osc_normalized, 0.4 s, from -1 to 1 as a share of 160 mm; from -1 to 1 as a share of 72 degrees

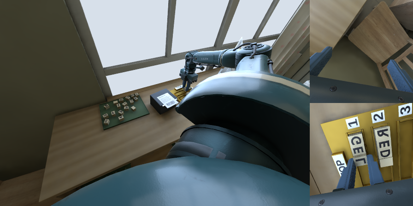R 327 -669 821, -1 -1 -100, -95 32 0, 23. L 549 172 1050, 0 0 -100, 0 100 0, 110. Base. Head -50 45. Camera 82 -62 1297, 46 -54 -71, -76 -65 0

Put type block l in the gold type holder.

[-0.001, -0.003, -0.040, 0.000, 0.000, 0.000, 1.00, 0.000, 0.000, 0.000, 0.000, 0.000, 0.000, -1.00, 0.000, 0.000, 0.000, 0.000, 0.000]
